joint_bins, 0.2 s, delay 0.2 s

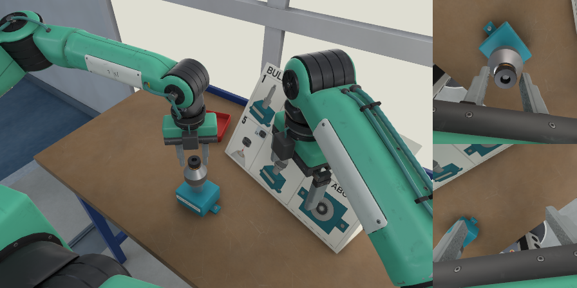R joints -31 97 54 121 107 -106 86, 407 -444 1061, 0 0 -100, -74 -67 0, 110. L joints 106 -11 -94 83 -74 86 -62, 447 -217 983, 0 1 -100, 42 -91 -1, 42. Torso joints 552. Base. Camera 47 -446 1480, 66 28 -70, 37 -93 -2

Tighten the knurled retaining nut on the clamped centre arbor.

128 128 128 128 128 128 128 255 134 128 122 129 134 122 208 98 128 128 128 128
